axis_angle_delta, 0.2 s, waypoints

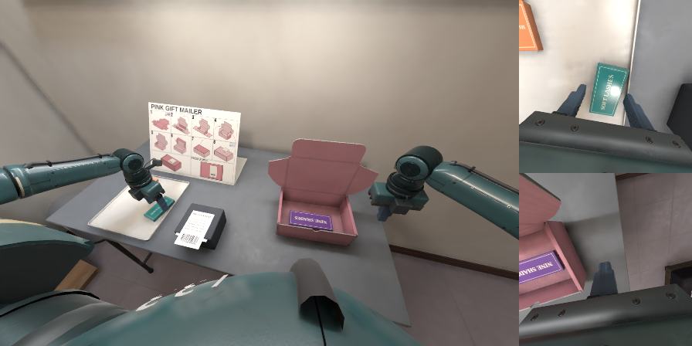R 470 -269 112, 1 -10 -99, 1 -99 10, 0. L 390 479 34, -1 -1 -100, -23 -97 1, 68. Base. Head 14 44. Camera 109 20 564, 70 17 -69, 24 -97 0

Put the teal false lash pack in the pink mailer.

right position: 0.0 0.0 0.0; gripper: 0.0
left position: -0.1 0.0 -1.2; rotation: 0.53 -0.65 0.55 0.1; gripper: 6.0
base: 0.0 0.0 0.0
head: -0.2 0.0
